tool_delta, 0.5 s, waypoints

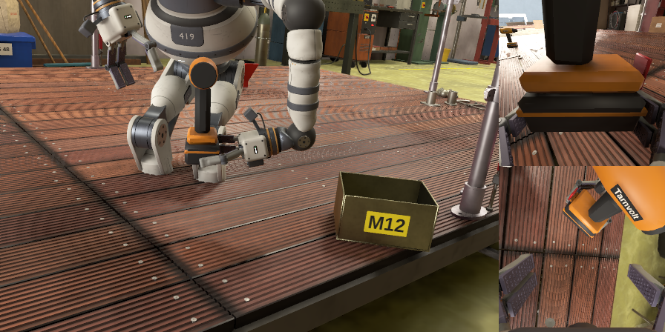R -214 164 1029, 45 89 -10, 65 -40 -65, 120. L -80 329 1052, -96 25 -9, -9 3 100, 111. Camera 502, 3 31 95, 100 -9 0

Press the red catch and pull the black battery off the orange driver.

R517503558506533567500 L503500499500501499490
